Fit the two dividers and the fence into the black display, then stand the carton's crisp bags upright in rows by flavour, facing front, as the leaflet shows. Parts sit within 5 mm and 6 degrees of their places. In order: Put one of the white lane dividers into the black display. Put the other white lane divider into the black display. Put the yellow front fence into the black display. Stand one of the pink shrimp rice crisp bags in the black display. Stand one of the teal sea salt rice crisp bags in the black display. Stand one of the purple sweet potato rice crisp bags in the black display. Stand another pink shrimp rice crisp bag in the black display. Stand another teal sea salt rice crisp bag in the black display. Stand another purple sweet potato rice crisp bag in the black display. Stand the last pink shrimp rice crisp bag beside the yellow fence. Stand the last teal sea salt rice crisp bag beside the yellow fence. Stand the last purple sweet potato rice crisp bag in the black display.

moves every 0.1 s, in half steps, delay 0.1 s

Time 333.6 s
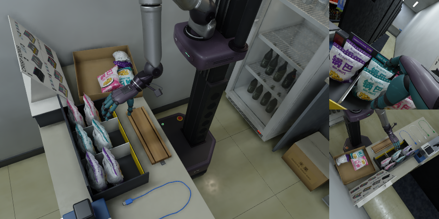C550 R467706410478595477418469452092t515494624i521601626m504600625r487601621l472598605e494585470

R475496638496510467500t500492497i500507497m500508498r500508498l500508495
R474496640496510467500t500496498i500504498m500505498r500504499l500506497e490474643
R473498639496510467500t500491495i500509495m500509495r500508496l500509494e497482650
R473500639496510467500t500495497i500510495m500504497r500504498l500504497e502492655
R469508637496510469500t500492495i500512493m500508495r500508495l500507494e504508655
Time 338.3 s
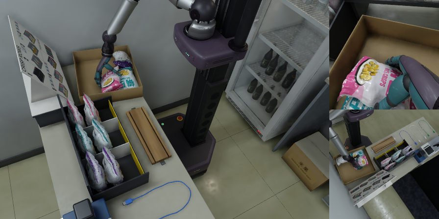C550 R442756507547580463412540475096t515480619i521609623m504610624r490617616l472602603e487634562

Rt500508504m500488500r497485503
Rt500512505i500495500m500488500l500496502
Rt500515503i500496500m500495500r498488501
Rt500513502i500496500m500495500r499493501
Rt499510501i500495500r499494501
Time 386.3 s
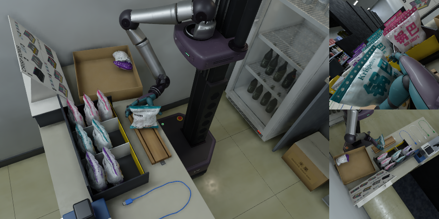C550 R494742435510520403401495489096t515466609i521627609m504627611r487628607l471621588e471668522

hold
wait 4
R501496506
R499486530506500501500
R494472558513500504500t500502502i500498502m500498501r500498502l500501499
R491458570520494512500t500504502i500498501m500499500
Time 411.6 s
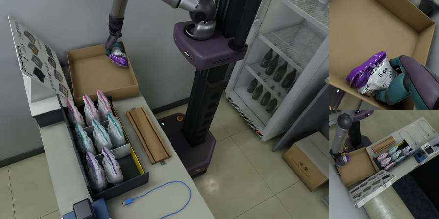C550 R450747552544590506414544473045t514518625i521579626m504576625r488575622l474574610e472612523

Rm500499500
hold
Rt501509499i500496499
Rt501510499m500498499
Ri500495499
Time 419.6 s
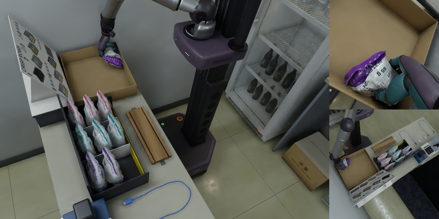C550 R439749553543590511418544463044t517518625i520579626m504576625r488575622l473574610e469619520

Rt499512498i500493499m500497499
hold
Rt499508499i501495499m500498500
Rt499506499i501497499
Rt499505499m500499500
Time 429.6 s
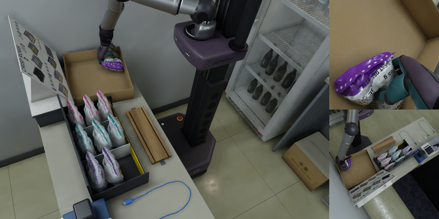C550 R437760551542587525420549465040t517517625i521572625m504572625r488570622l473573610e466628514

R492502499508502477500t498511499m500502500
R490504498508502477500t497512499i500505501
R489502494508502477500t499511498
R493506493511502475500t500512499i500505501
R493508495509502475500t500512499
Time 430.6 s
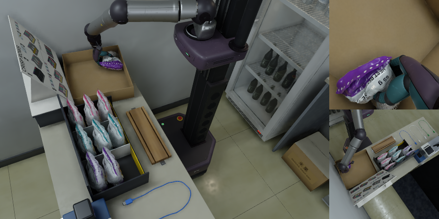C550 R435759550565569532436572473042t516512625i520571624m505567623r488570622l473573610e465645499

Rt499512499i501504501
hold
Rm499507502
hold
Rt499512499
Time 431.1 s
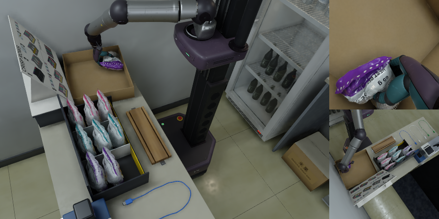C550 R435759550565569531436572473043t516511625i521571625m504567623r488570622l473573610e465645499

R502510502
hold
hold
Rr500501500
hold
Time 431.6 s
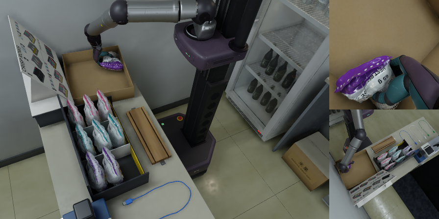C550 R435759551565569532437573473045t517511625i521573625m504569624r488570622l473573610e465646499

Ri500503500
hold
hold
Rt499513499
hold
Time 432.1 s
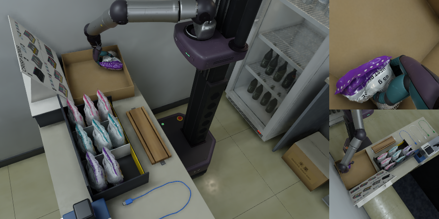C550 R435759551565569532436572473044t516511625i521572625m503568623r488571622l473573610e465646499

hold
Rt499512499
hold
Rm500511503
Rt499516499i500502501m500507502r500499500
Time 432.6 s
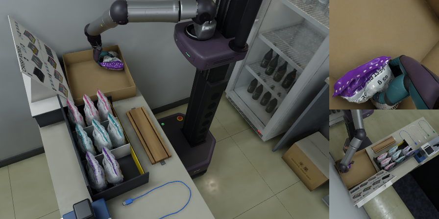C550 R435759551565569532437573473044t516511625i521572625m504567623r488571622l473573610e465646499

Rt499518498i500501501m500506502
Rt499516499m500506502
Rt499513498i500502500m500507502
Ri500503500l500499500
Rt500512499
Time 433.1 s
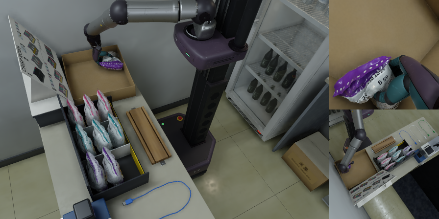C550 R434759551565569532436572473042t515513625i521572625m504568623r488570622l473573610e465646499

R508510499501500494500t500511499
hold
hold
Ri500502501
Rt500510499
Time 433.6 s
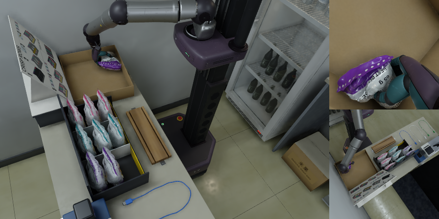C550 R433758550565569532436572473043t515513625i520574625m504569624r488570622l473572610e465646499

hold
hold
hold
hold
hold
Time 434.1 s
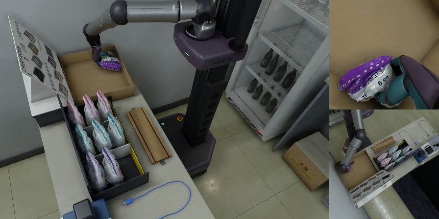C550 R434759551565569532437573473045t513513625i520575626m504571624r488570622l473572610e465646499

hold
hold
hold
hold
hold
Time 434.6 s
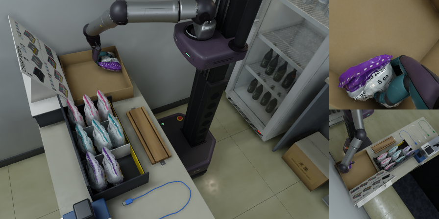C550 R434759550565568532437573473044t515513625i520574625m504569624r488570622l473572610e465646499

hold
hold
hold
Ri501503500
hold
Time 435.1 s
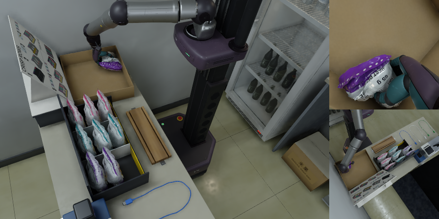C550 R435759551566568532437573473043t515513625i520573625m504568624r488570622l473572610e465646499

hold
hold
hold
hold
hold
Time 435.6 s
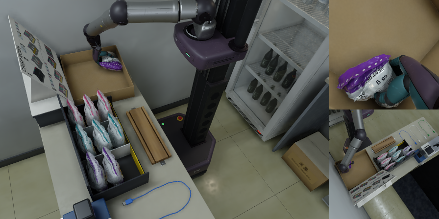C550 R435759551566568532438573473042t515513625i521572625m504567623r488570622l473572610e465646499

hold
hold
hold
hold
hold
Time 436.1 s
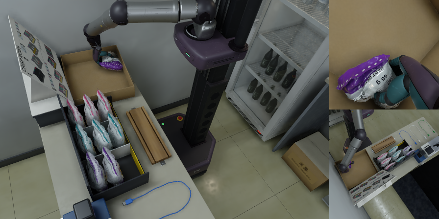C550 R435759550566568532438573473041t515513625i521572625m504566623r488570622l473572610e465646499

hold
hold
hold
hold
hold
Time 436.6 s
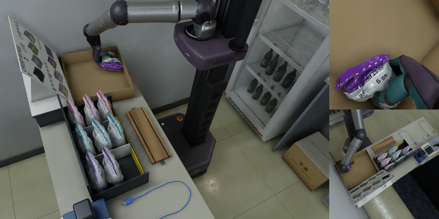C550 R435759550566568532438573473041t516513625i521572625m504566623r488570622l473572610e465646499

hold
hold
hold
hold
hold
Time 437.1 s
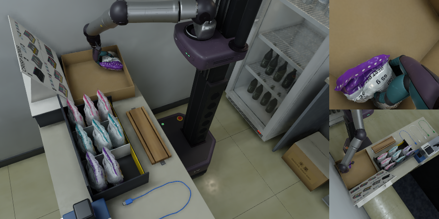C550 R435758550566568532437573474040t515513625i521570624m504565623r488570622l473572610e465646499

hold
hold
hold
hold
hold
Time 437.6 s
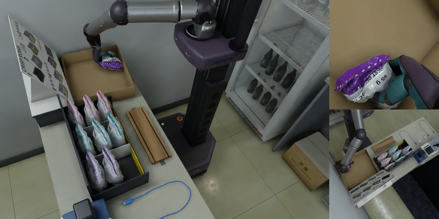C550 R435758550566568532437573474040t515513625i521570624m504565623r488570622l473572610e465646499

hold
hold
hold
hold
hold
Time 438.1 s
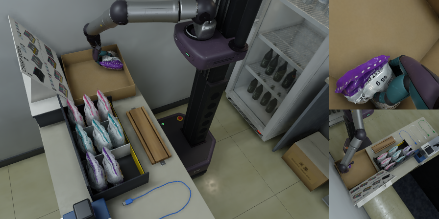C550 R435758551566568532437573474039t516513625i521569624m504564622r488570622l473572610e465646499

hold
hold
hold
hold
hold
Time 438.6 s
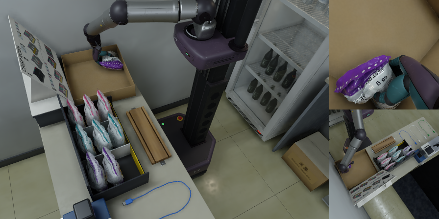C550 R435758551566568532437573473040t515513625i521570624m504565623r488570622l473572610e465646499

hold
hold
hold
hold
hold
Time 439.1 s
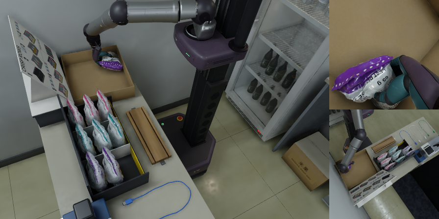C550 R434759550566568532437573473039t515515625i521571625m504566623r488570622l473572610e465646499

hold
hold
hold
hold
hold
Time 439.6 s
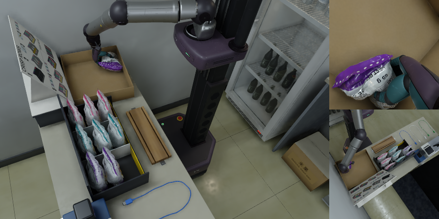C550 R434759550565568532437573473039t516515625i521571625m504566623r488570622l473572610e465646499

hold
hold
hold
hold
hold
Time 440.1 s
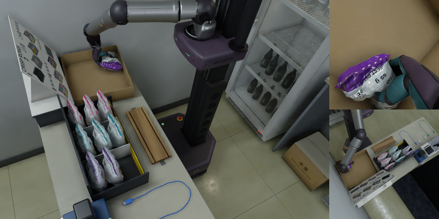C550 R434759550565569532437573473040t515514625i521572625m504567623r488570622l473572610e465646499

hold
hold
hold
hold
hold
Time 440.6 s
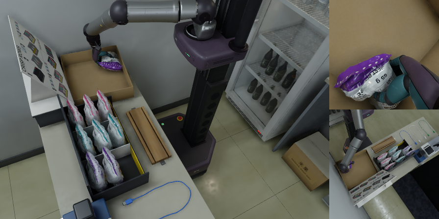C550 R434758550565569532437573473039t515514625i521571624m504566623r488570622l473572610e465646499

hold
hold
hold
hold
hold
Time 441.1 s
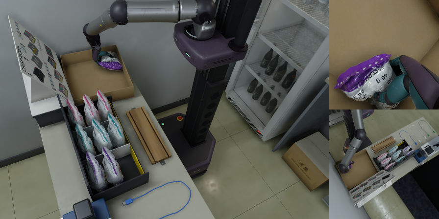C550 R434758550565568532437573473038t514514625i521570624m504565622r488570622l473572610e465646499

hold
hold
hold
hold
hold
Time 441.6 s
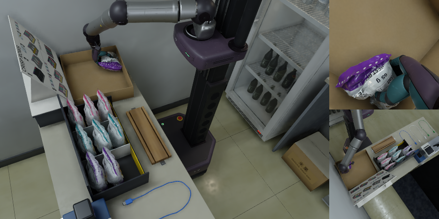C550 R434759551565568532437573473040t514515625i521573625m504568623r488570622l473572610e465646499

R514504499495504505500t502510499i500502500
R514494501493506515500t502515498i500499500m500504501
R514486503490510523500t502522496i500494499m500501500
R516482501489510524500t502526495i500491499m500498500r500499499e499434528
R518484503489508526500t502523495r500498499e503428541
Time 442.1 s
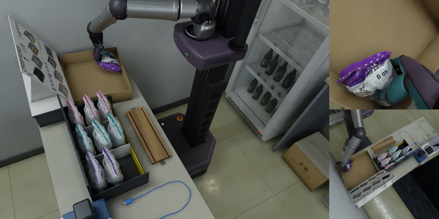C550 R435758550560576527429565472036t515522624i521574625m504573624r488570622l473572610e465640500

R514484503488504530500i500491499m500496499r500497499e506426556
R516488503488502530500t502518495i500490498m500495499r500498500l499498500e510432567
R517492505488502530500e517434584
R519492506488502530500
R519492508488502532500r500497499
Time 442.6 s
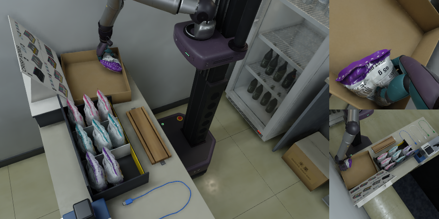C550 R437755550542589518417546470030t515527624i521573625m504571625r488571622l473572610e467625512

R519492508488500532500
R519492508488500532500
R517492505488500530500
R515492505488500530500
R513490504489500528500e561498611
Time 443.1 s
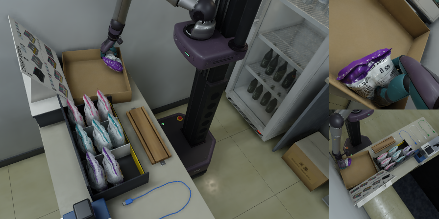C550 R440754551522597511409525468029t515528623i521573625m504571625r488570621l473571610e476615537

R511490504489500528500e551504587
R509490504491500529500
R509490504491500529500
R509490504491500529500
R509488504490500531500
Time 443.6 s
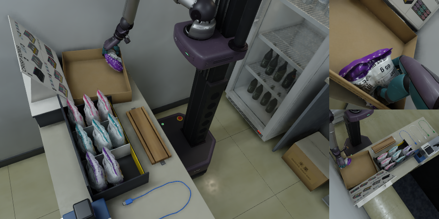C550 R441752552504600505406506467029t515528623i520573625m504571625r488570622l472571610e485614554

R509488504488500530500
R509488504488500530500
R510488502489500528500
R510490500491500527500
Rl500499500
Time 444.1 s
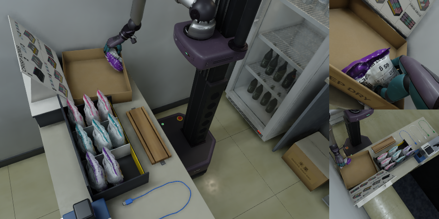C550 R442749552486599498406486467028t516529623i520573625m504571625r488570621l472571610e490616560

R504494501t501517495
hold
Rt501516496m500496499
hold
Rt500515496l500499500
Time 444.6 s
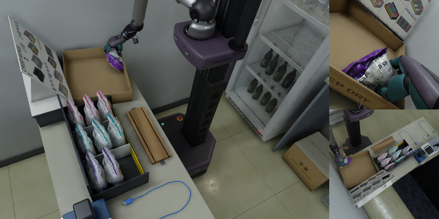C550 R443748552482598497407482468028t517529624i520574625m504571625r488570621l473570610e492616562

R502500498t500514496i500490499r500499500
Rt499512497i500491499
Rt499511497i500492499m500497499
Rt499509498i501492499l500499500
Rt499509498i501493499m500498499
